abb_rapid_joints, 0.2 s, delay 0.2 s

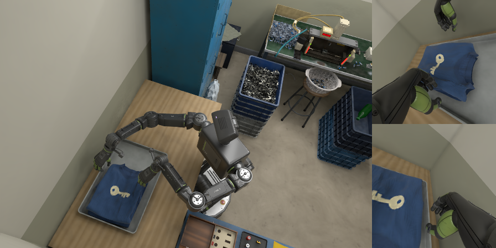R joints 81 40 -62 60 71 -66 5, 682 -307 975, 3 5 -100, 98 19 4, 32, tips 15 23 124, 21 71 125, 4 70 125, -12 71 121, -28 73 109. L joints 93 0 -87 85 59 -88 81, 496 -117 961, -5 0 -100, -100 7 5, 27, tips 15 -27 124, 21 -70 125, 4 -70 125, -13 -70 121, -28 -73 109. Torso joints 368. Base. Camera 705 406 2490, -35 -41 -84, -84 54 9
T_ROB_R: MoveAbsJ [81.0,39.7,-61.7,59.6,71.0,-65.8,5.4], vmax, fine, tool0;
T_ROB_R: g_MoveTo 32.3;
T_ROB_R: Set_thumb [14.7,23.2,124.1];
T_ROB_R: Set_index [21.0,70.5,125.2];
T_ROB_R: Set_middle [3.9,70.4,125.3];
T_ROB_R: Set_ring [-12.2,70.5,121.2];
T_ROB_R: Set_little [-27.7,73.0,109.1];
T_ROB_L: MoveAbsJ [93.4,-0.4,-87.2,85.0,59.1,-87.6,81.4], vmax, fine, tool0;
T_ROB_L: g_MoveTo 27.4;
T_ROB_L: Set_thumb [15.4,-27.3,123.8];
T_ROB_L: Set_index [20.8,-69.8,125.1];
T_ROB_L: Set_middle [4.1,-69.6,125.0];
T_ROB_L: Set_ring [-12.6,-70.0,121.2];
T_ROB_L: Set_little [-27.7,-72.5,109.2];
Set_torso [367.8];
Set_base [0.0,0.0,0.0];

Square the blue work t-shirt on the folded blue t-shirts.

T_ROB_R: MoveAbsJ [81.0,39.8,-61.7,59.6,71.0,-65.8,5.4], vmax, fine, tool0;
T_ROB_R: g_MoveTo 32.2;
T_ROB_R: Set_thumb [14.5,22.9,124.2];
T_ROB_R: Set_index [21.0,70.9,125.3];
T_ROB_R: Set_middle [3.9,70.3,125.3];
T_ROB_R: Set_ring [-12.2,70.5,121.3];
T_ROB_R: Set_little [-27.6,72.9,109.1];
T_ROB_L: MoveAbsJ [91.5,4.5,-86.4,86.4,60.4,-78.5,65.2], vmax, fine, tool0;
T_ROB_L: g_MoveTo 30.5;
T_ROB_L: Set_thumb [15.3,-23.9,124.0];
T_ROB_L: Set_index [20.8,-68.5,125.6];
T_ROB_L: Set_middle [4.1,-69.5,125.9];
T_ROB_L: Set_ring [-12.6,-69.7,121.2];
T_ROB_L: Set_little [-27.6,-72.2,109.2];
Set_base [-0.1,0.0,0.0];
